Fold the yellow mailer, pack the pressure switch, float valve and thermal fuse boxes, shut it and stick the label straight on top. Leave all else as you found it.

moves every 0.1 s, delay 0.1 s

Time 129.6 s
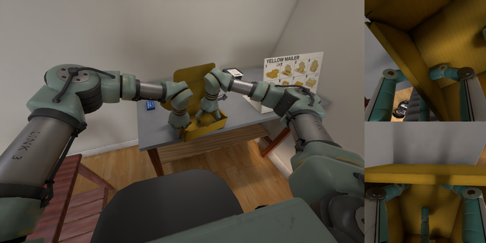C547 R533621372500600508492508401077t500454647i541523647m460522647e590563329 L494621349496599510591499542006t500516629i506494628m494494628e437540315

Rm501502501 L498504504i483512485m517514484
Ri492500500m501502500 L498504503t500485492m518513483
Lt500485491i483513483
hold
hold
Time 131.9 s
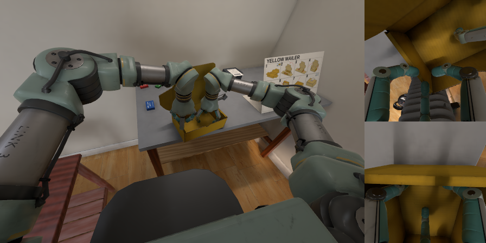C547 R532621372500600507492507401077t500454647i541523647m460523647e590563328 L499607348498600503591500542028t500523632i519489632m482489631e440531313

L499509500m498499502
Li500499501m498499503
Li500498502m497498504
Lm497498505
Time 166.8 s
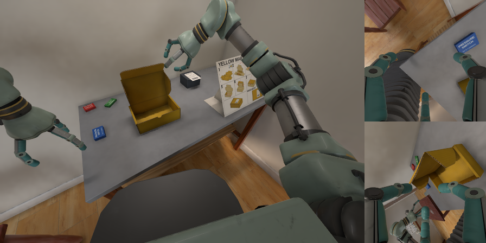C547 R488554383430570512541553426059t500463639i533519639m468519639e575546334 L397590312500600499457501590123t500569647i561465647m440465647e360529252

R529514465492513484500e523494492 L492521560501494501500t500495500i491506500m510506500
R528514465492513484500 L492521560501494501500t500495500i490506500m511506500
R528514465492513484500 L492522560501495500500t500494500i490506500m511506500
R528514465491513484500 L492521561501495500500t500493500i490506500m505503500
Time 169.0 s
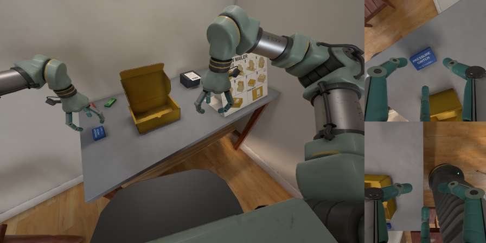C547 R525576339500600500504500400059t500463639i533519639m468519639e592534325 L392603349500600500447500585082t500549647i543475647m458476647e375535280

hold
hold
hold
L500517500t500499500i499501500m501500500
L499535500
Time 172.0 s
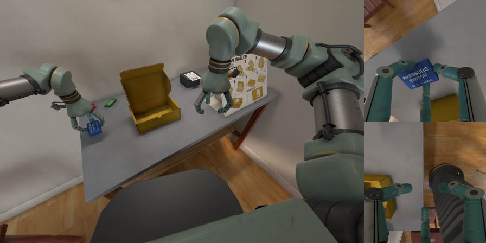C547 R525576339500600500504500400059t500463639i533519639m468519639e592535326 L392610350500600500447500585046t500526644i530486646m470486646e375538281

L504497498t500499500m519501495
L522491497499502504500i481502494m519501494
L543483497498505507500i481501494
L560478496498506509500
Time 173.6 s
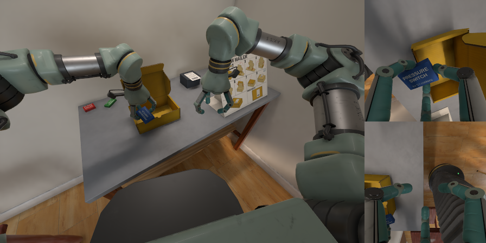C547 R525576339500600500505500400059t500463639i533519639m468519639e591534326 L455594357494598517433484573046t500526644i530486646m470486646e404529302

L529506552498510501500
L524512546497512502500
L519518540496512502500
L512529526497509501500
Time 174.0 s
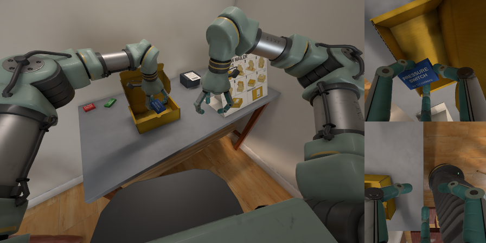C547 R525576339500600500505500400059t500463639i533519639m468519639e591534325 L466597375496599515440486579046t500526644i530486646m470486646e426534311

L505538513
L500541502
L498538498
L498530498
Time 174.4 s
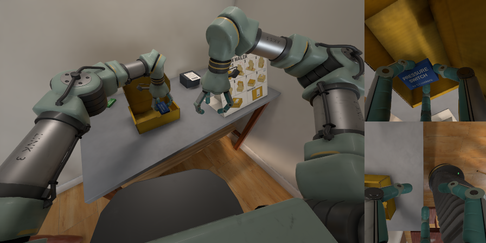C547 R525576339500600500505500400059t500463639i533519639m468519639e591534325 L470609382496599512446488584046t500526644i530486646m470486646e437544314

L499524498t500497499i485505495m515505495
L500515498t500499499i493502498m507502498
Lt500501500i500499500m499500500
Lt500502500i501499500m499499500
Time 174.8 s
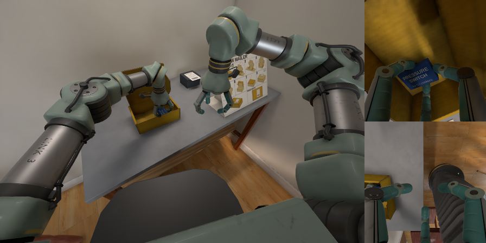C547 R525576339500600500505500400059t500463639i533519639m468519639e591534325 L470619382496599512446488583046t500526644i531486646m470486646e437550314

Lt500502500i502498500m498498500
Lt500504500i503498500m497498500
Lt500508501i505496500m496496500
Lt500509502i503496500m498496500
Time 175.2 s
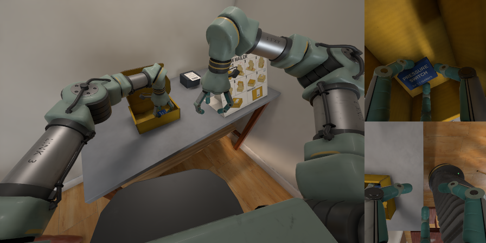C547 R525576339500600500504500400059t500463639i533519639m468519639e591534325 L470619382496599512446488583052t500529644i533485646m467484646e437550314

Lt500508502i501497500
Li499498501
L499498498t500503501
L499484498
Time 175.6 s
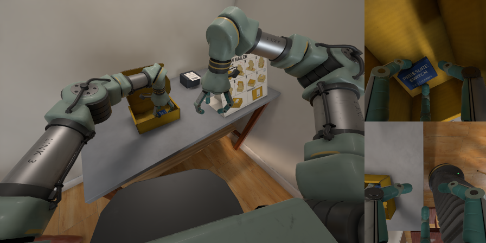C547 R525576339500600500504500400059t500463639i533519639m468519639e591534325 L470619382496599512446487583063t500539646i535481646m465481646e437550314

L499464498
L499445499
L500439498
L500452497
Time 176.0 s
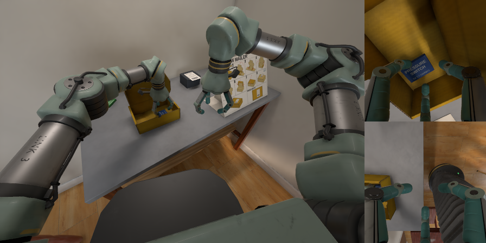C547 R525576339500600500505500400059t500463639i533519639m468519639e591534325 L470610382496599512446487583064t500540647i535480647m465480646e437544314

L500473497
R499499499
hold
hold
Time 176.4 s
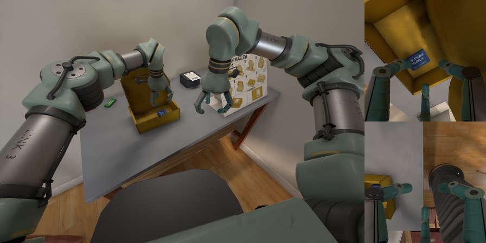C547 R525576339500600500504500400059t500463639i533519639m468519639e591534326 L470598382496599512446487583064t500540647i535480647m465480646e438537313

hold
L499498497
L496497493501500501500t500506500i505497500m495497501
L488493480501499503500
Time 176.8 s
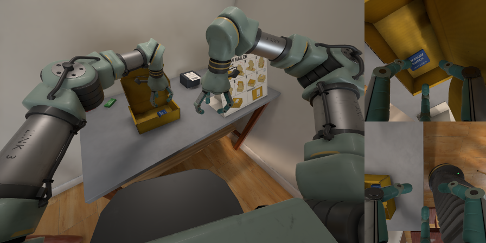C547 R525576339500600500505500400059t500463639i533519639m468519639e591534325 L470598382495599512446487584066t500541647i535480647m464480646e437537313

L480489466501497504500m496497500
L473486454500497503500
L469485448499499501500
L467485446497502499500
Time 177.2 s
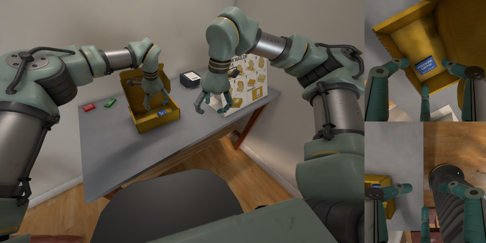C547 R525576339500600500505500400059t500463639i533519639m468519639e591534325 L463595371491599513445484582075t500546647i539478647m461477647e425531310

L466485445496505496500
L466486446495508493500
L465486446494510491500
L464487446494511491500
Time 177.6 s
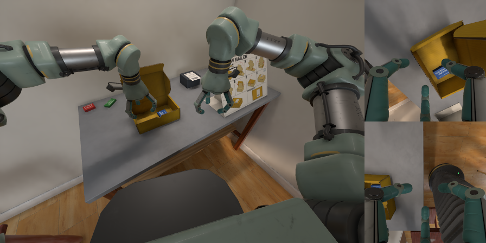C547 R525576339500600500504500400059t500463639i533519639m468519639e591535325 L450590351498600509451491587076t500546647i539478647m460477646e399525298

L463487446493511492500
L463488446494509495500
L464489447495507498500
L465490447496504503500
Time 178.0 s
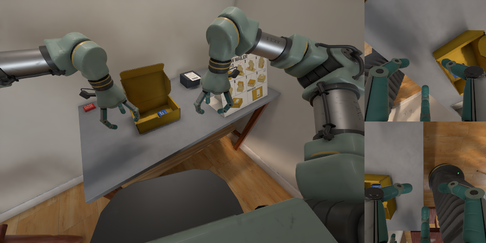C547 R525576339500600500504500400059t500463639i533519639m468519639e592535326 L438586332506600503461500592076t500546647i539478647m460477646e381525284

L466490449497502506500
L475492462498500506500
L486495479
hold
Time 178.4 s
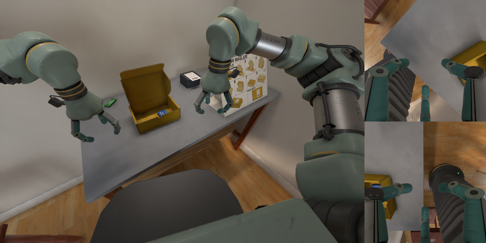C547 R525576340500600500504500400059t500463639i533519639m468519639e592535326 L428583319501600501462500593076t500546647i540478647m460477646e374523274

hold
hold
hold
B501501494
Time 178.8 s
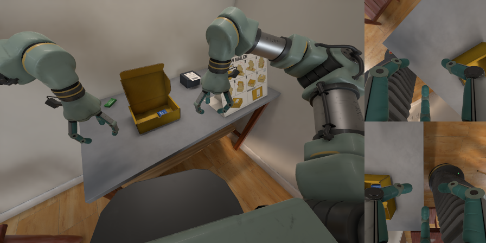C547 R525576340500600500505500400059t500463639i533519639m468519639e591535326 L428584318500600500462500592076t500546647i540478647m460477646e373522273

B503503482
B505507466
L500500500 B507510452
B509512439
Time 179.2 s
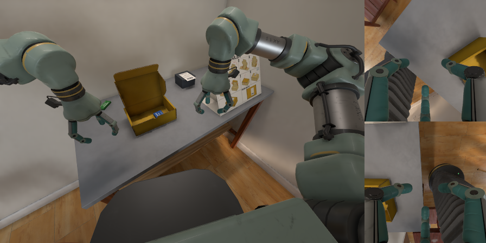C547 R525576340500600500504500400059t500463639i533519639m468519639e591535326 L427583319500600500462500592076t500546647i540478647m460477646e373522274

B511513430
B511514423
B512515420
B512515420
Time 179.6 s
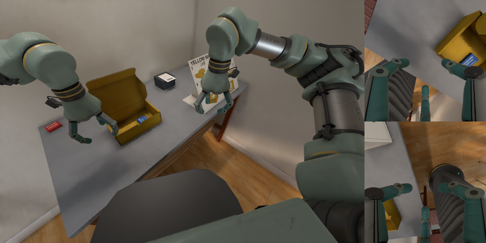C547 R525576340500600500504500400059t500463639i533519639m468519639e590535328 L428584318500600500462500592076t500546647i540478647m460477646e373522269

B512514424
B510512432
B508511443
B506509456
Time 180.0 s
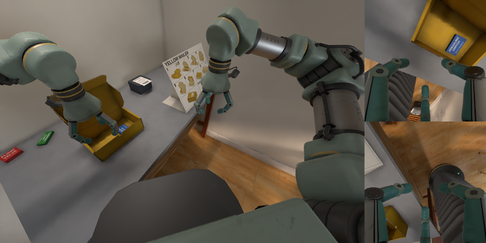C547 R525576339500600500504500400059t500463639i533519639m468519639e592535325 L428584318500600500462500592076t500546647i540478647m460477646e373522273

B504506471
B502502487
hold
hold
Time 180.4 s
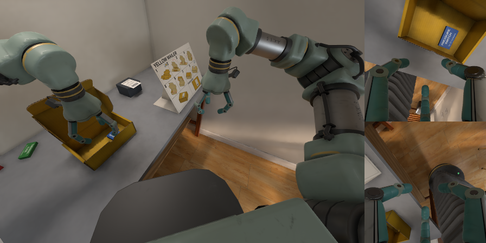C547 R525576339500600500505500400059t500463639i533519639m468519639e592535325 L428584318500600500462500592076t500546647i540478647m460477646e374522273

hold
hold
hold
L486497483504495504500
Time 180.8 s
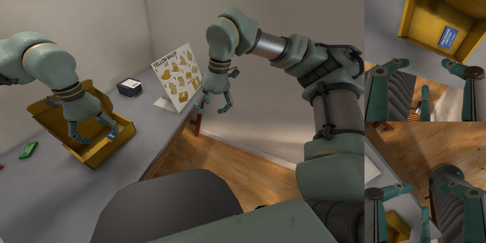C547 R525576340500600500504500400059t500463639i533519639m468519639e592535326 L428584318500600500462500592076t500546647i540478647m460477646e373522273

L472495468508490507500
L460493454512485509500
L456494452512483508500
L452496456510481506500
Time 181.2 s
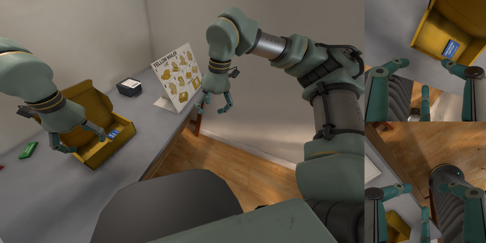C547 R525576339500600500505500400059t500463639i533519639m468519639e592535326 L416582306491599511449486585076t500546647i540478647m460477646e365523258

L448499462507480504500
L444502471505479501500
L441505479502479499500
L439507487500479496500
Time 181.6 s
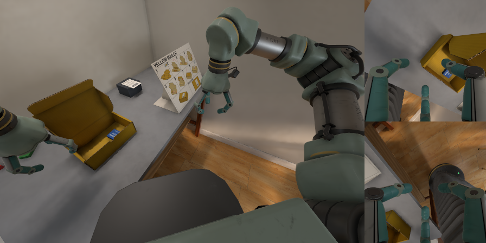C547 R525576340500600500504500400059t500463639i533519639m468519639e592535326 L397583296486598516431479569076t500546647i539478647m460477646e356531237

L438509494498479495500
L439511498496479494500
L440511501495479494500
L441512502495479494500
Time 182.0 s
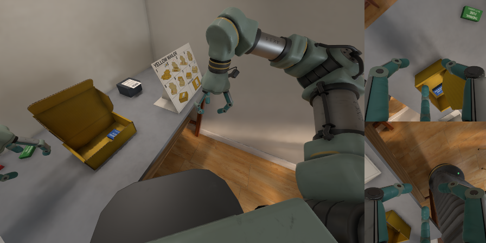C547 R525576340500600500504500400059t500463639i533519639m468519639e592535326 L378586295489599510416486552076t500546647i539478647m460477646e354538227

L441512503495479495500e499504497
L440512503496479496500e500500503
L439512504496479497500
L438513505497480498500
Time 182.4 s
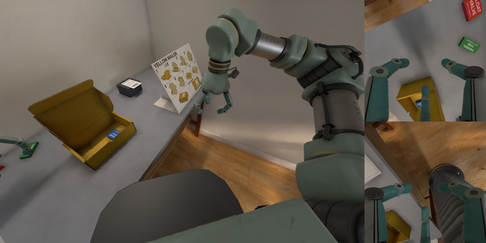C547 R525577340500600500504500400059t500463639i533519639m468519639e592535326 L354592296496600501404495527076t500546647i539478647m460477646e353541225

L438513505498480499500
L438514505500481501500
L438514505502482503500
L439514506504483505500
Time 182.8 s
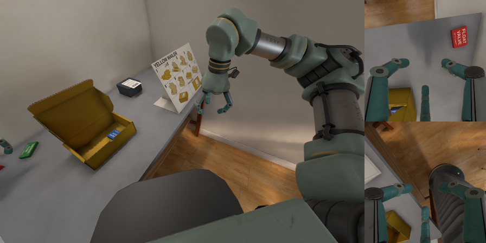C547 R525576340500600500505500400059t500463639i533519639m468519639e592535326 L332597298497600499400497503076t500546647i539478647m460477646e353541230

L439513506506483505500
L439513506507483506500
L442513505508484506500
L460508504506489506500
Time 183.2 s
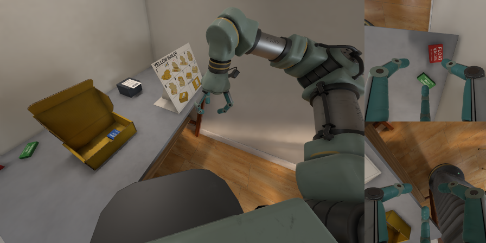C547 R525576340500600500505500400059t500463639i533519639m468519639e592535326 L313602300492600503401493485076t500546647i540478647m460477646e354542236

L481503503
hold
hold
hold
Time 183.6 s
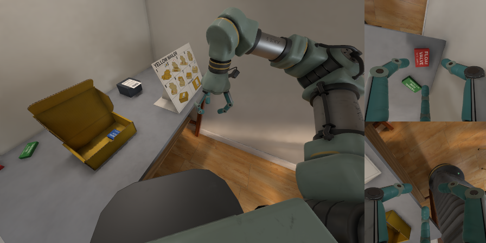C547 R525576340500600500504500400059t500463639i533519639m468519639e592535326 L305604301488599507403490478076t500546647i540478647m460477646e355544240

hold
hold
L502498500
L503498500
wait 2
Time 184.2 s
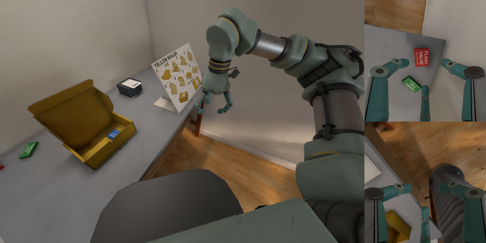C547 R525576340500600500504500400059t500463639i533519639m468519639e592535326 L305604301488599507403489478076t500546647i540478647m460477646e355544240

hold
L500517500
L499534500
L499543500
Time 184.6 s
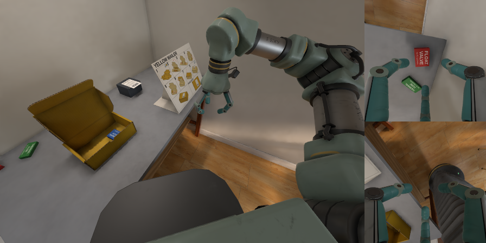C547 R525576340500600500504500400059t500463639i533519639m468519639e592535326 L305609301488599507403489478076t500546647i540478647m460477646e354546241

L500536500
L501527499
L502521499
L502512499
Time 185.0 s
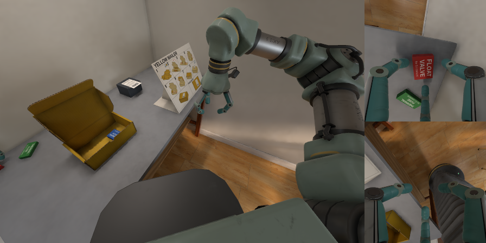C547 R525576340500600500505500400059t500463639i533519639m468519639e592535326 L305621301488599506403489478076t500546647i540478647m460477646e355551242

hold
Lt500496500i496501500m504502500
Lt500488500i490505501m510506500
Lt500488500i489505501m510506500
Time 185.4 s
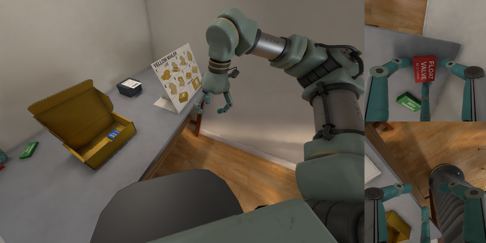C547 R525576340500600500504500400059t500463639i533519639m468519639e591535326 L305622302488599506403490478072t500544647i539479646m462478646e354551243

Lt500488500m510506500
Lt500493500i490505500m510505500
Lt500499500i498500501m504502500
Lt500497499i497501500m502501499
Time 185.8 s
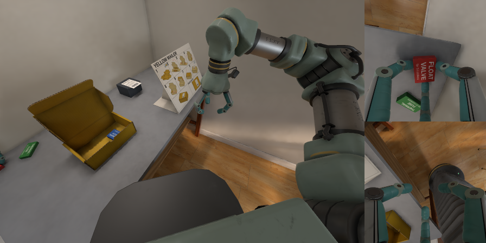C547 R525576340500600500504500400059t500463639i533519639m468519639e591535326 L305622302488599506403490478051t500533647i531483646m472484647e354551243

Lt500492498i491504498m508505497
Lt500486495i485508495m514508494
Lt500485495i482510494m516509494
L500499499t500487495
L500489499i484510495
L500477499m513508495
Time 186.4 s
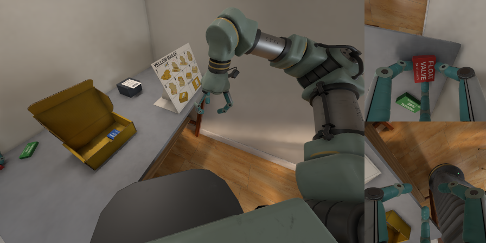C547 R525576340500600500505500400059t500463639i533519639m468519639e592535326 L305622302488599506403490478046t500530646i529483646m475485646e354551242

L501466499i486512494e501483499
L502463499t500488497i488510495m508505497
L502472499
hold
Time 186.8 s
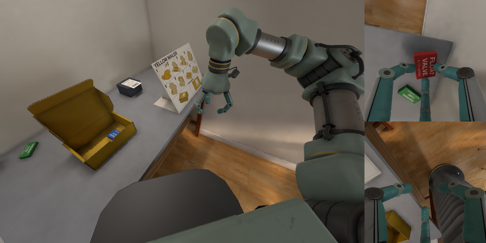C547 R525576340500600500504500400059t500463639i533519639m468519639e592535326 L305612301488599507403489478035t500528646i523483645m482490643e355546241

hold
hold
hold
L515495497502508499500
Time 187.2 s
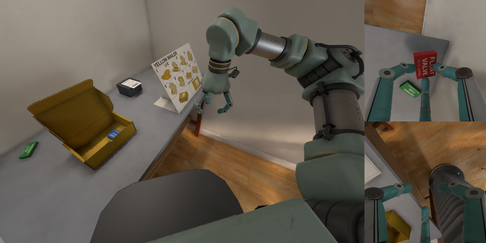C547 R525576340500600500504500400059t500463639i533519639m468519639e592535326 L305610301488599507403489478035t500527646i523483645m482490644e355546241

L529492494503516499500
L541490492505522499500
L543489491505523500500
L544490492505523500500
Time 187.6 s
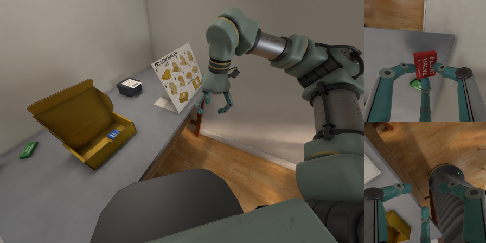C547 R525576340500600500505500400059t500463639i533519639m468519639e592535326 L314608300490599512401491495035t500527646i523483645m482490644e353546228

L545490492504523501500
L546490492503524502500
L546490492503524503500
L547490492502523503500
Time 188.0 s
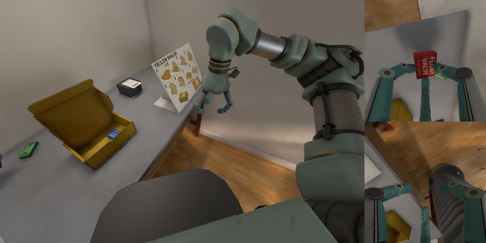C547 R525576340500600500504500400059t500463639i533519639m468519639e592535326 L327606298492598519403489519035t500527646i523483645m482490644e353549219

L548490492501523504500
L550490492500522506500
L551490492498522507500
L551490493497521508500
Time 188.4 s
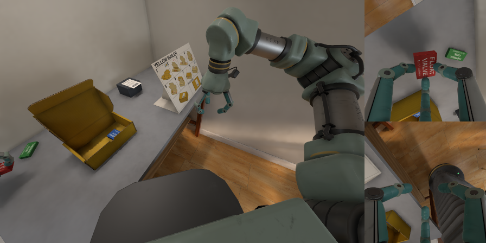C547 R525576340500600500505500400059t500463639i533519639m468519639e592535326 L346602295492597523414482548035t500527646i523483645m482490644e353552211

L551490493494521509500
L552490494493520510500
L552491494491520510500
L552491495490519510500
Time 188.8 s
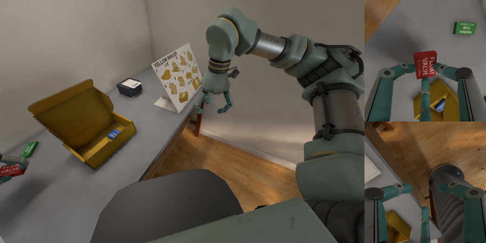C547 R525576340500600500505500400059t500463639i533519639m468519639e592535326 L361600293488597520429477566035t500527646i523483645m482490644e353551213

L551492495488518510500e500475542
L550492496487517510500
L548493498486517509500
L546494501486517507500
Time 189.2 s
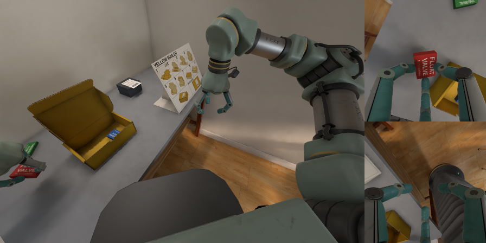C547 R525576340500600500505500400059t500463639i533519639m468519639e592535326 L378597291479597511448479583035t500527646i523483645m482490644e353543225

L544495504486518506500
L541495508486518504500
L539496511486519503500
L536497515487519501500
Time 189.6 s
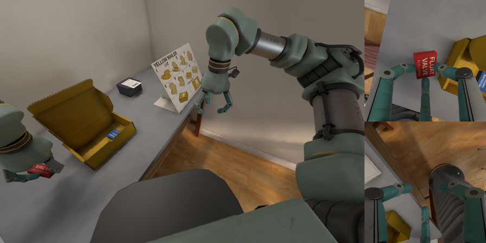C547 R525576340500600500505500400059t500463639i533519639m468519639e592534326 L393596292471596500469491595035t500527646i523483645m482490644e357534246

L534498518488521500500
L530498522490521498500
L526499524492522497500
L521500525493522495500
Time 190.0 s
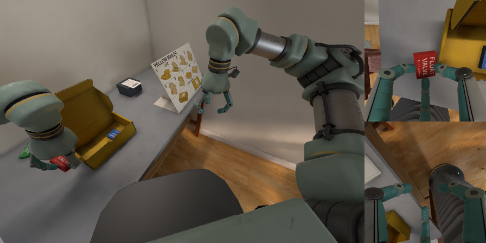C547 R525576340500600500505500400059t500463639i533519639m468519639e591534326 L405595297469595493493505600035t500527646i523483645m482490644e365528263

L517501524494522494500
L512501524496522494500
L507501524498522493500
L502501523499523493500
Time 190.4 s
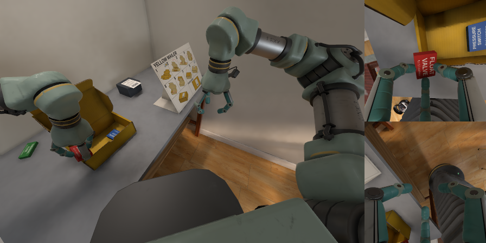C547 R525576340500600500505500400059t500463639i533519639m468519639e591534326 L412596307474596493523513596035t500527646i523483645m482490644e371527272

L497502522499523493500
L493502521500522493500
L490502521501522493500
L487501520502522493500
